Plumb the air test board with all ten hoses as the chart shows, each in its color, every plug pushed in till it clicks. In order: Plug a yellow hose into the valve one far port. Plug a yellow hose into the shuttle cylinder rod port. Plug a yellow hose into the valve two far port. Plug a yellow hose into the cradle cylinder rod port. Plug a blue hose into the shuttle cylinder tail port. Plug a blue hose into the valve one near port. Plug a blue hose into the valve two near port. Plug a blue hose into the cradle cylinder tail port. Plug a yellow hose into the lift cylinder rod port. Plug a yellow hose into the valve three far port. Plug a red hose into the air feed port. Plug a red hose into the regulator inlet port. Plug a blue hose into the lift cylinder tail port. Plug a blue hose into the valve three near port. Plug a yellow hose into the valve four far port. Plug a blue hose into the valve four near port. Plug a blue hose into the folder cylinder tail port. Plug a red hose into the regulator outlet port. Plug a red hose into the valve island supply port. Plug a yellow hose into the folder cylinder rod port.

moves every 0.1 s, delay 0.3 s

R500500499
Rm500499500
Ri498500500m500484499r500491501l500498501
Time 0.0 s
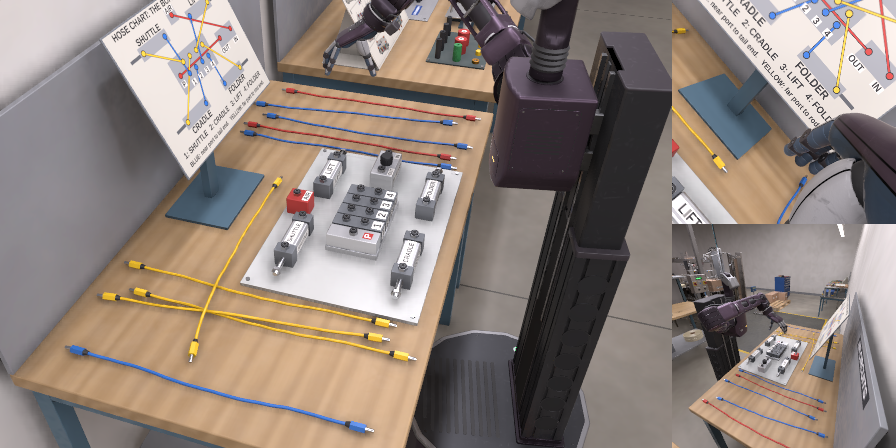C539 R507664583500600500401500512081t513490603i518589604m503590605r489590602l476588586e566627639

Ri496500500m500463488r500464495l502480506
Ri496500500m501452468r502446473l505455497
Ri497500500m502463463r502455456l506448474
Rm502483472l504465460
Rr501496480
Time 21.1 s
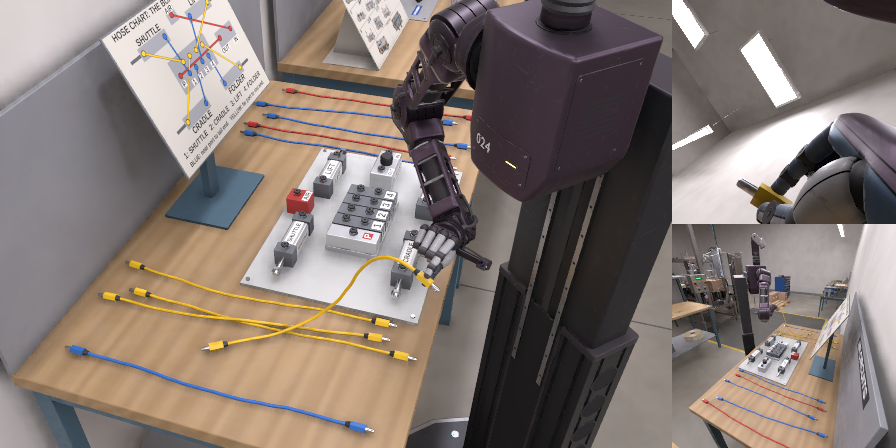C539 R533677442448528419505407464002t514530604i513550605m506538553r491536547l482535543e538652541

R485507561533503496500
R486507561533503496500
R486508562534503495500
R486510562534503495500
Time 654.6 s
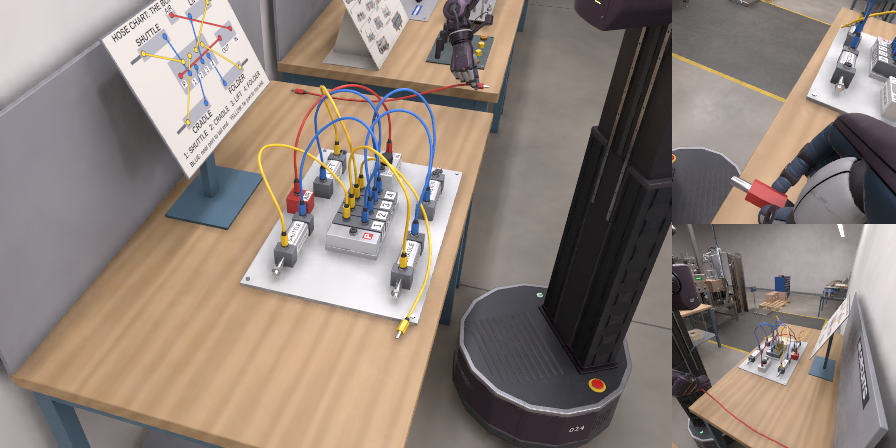C539 R595707659542590493469507405003t512529604i513551605m506538552r491537546l482535542e615609698

R503467497
hold
hold
Rt504522490i504480491
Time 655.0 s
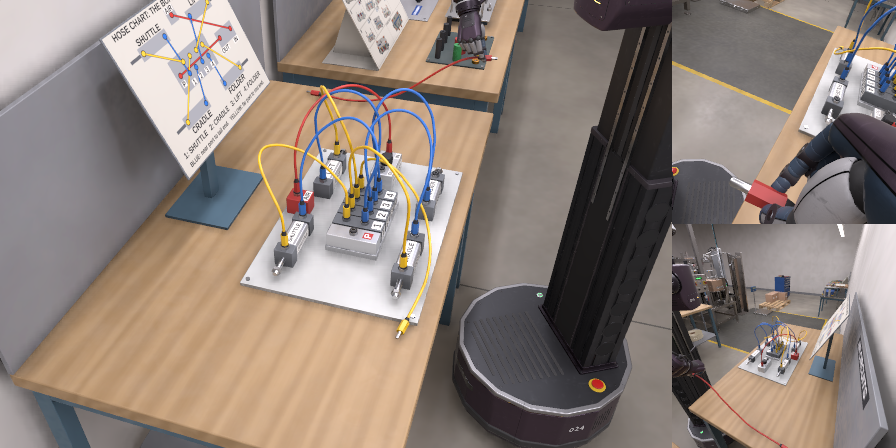C539 R597687657542590493469507405002t512530604i513550605m506538552r491537546l482535542e604584695

Rt502514495i502488496l500501500
Rt502513495i502489496
hold
R500499497
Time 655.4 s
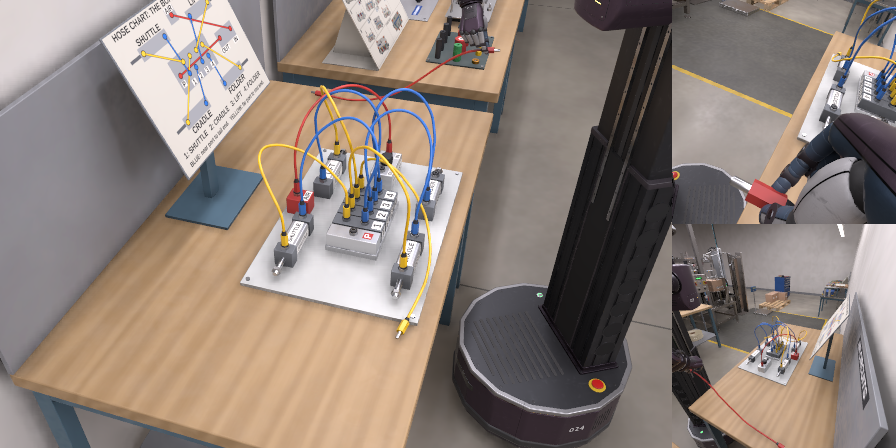C539 R597686657543590492469507405002t513530604i513550605m506538552r491537546l482535542e604584695

hold
R500500498
hold
hold
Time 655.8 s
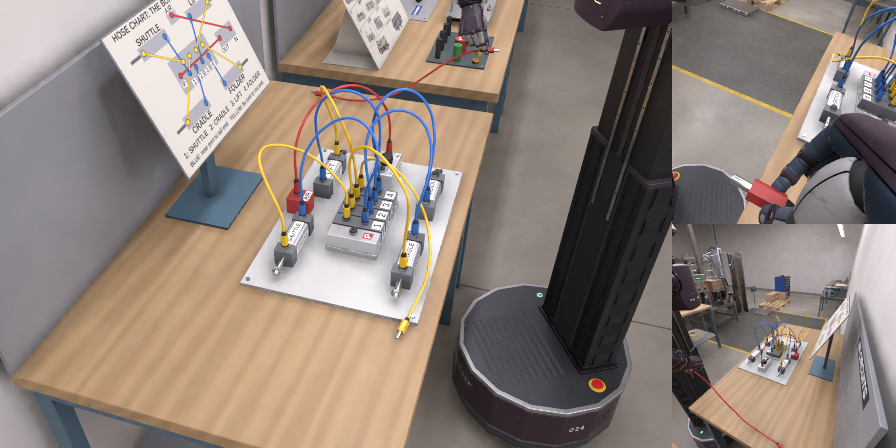C539 R597686657543590492469507405002t513530604i513551605m506538552r491537546l481536542e604584695

hold
B500501499
B501506496
B503514489
B505524482
B507534475
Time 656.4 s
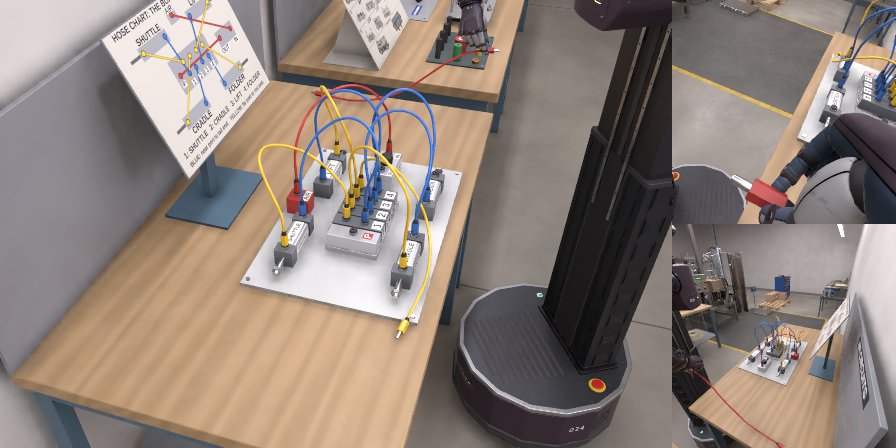C539 R597686657543590492469507405002t512529604i513551605m506538552r491537546l481536542e605584694

B509543468
B511550462
B512557457
B513561454
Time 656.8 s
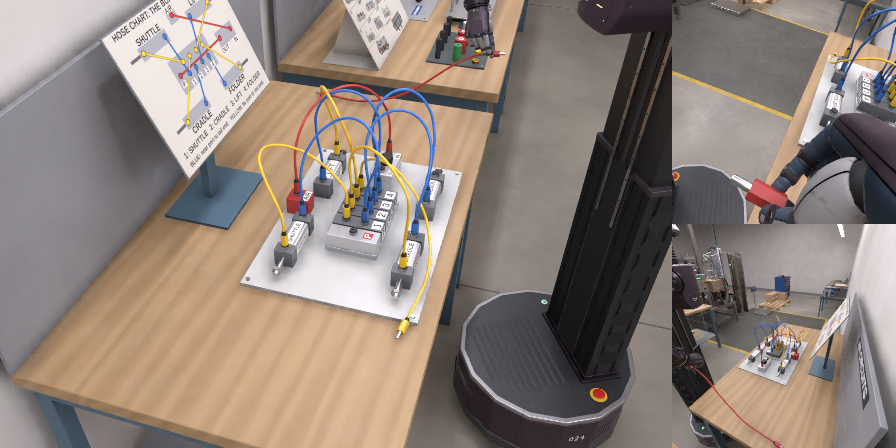C539 R602686649542590490463506407002t512529604i513551605m506538552r491537546l481536542e612584684

B514565451
B515567449
B516568449
B516567449
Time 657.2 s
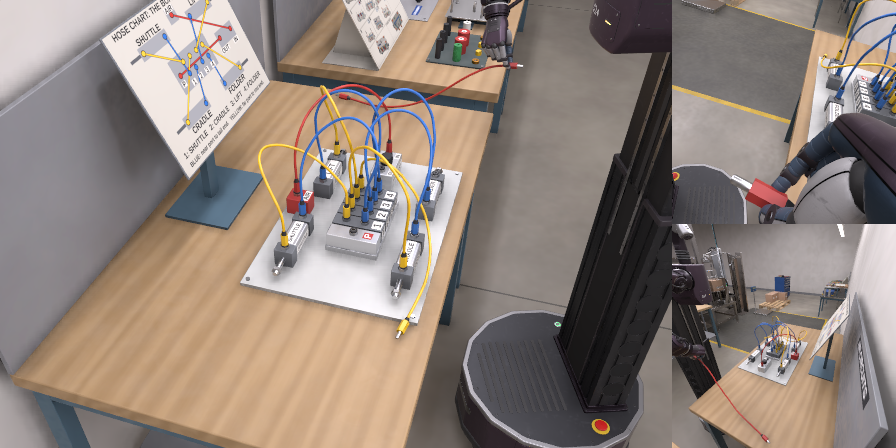C539 R610686630540590484452507413002t513529604i513551605m506538552r491537546l481536542e625584663

B515565451
B513561453
B512556458
B511551462
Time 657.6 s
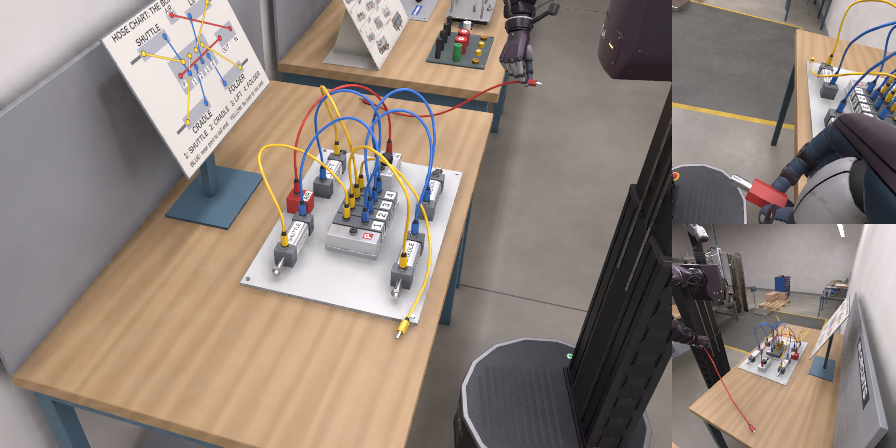C539 R615686607537590479439507421002t512529604i513551605m506538552r491537546l481536542e636584637

B509543468
B507534473
B505525481
B503515489
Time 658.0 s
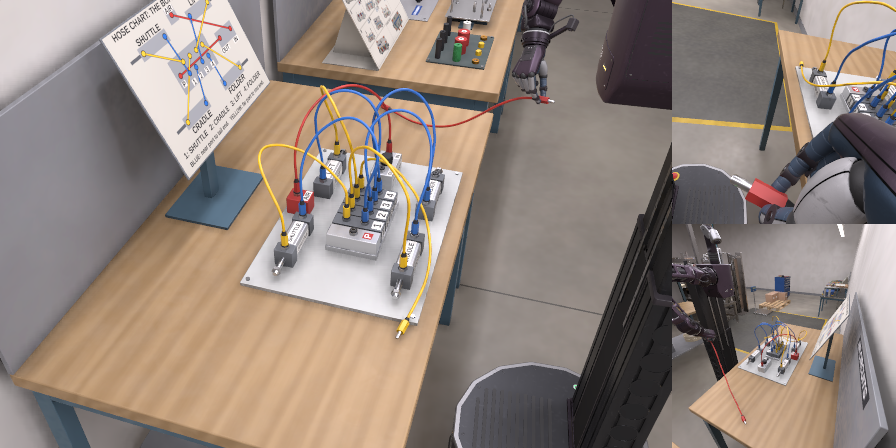C539 R617686588535590474430507429002t512530604i513551605m506538552r491537546l481536542e641584617

hold
hold
B500500500
hold
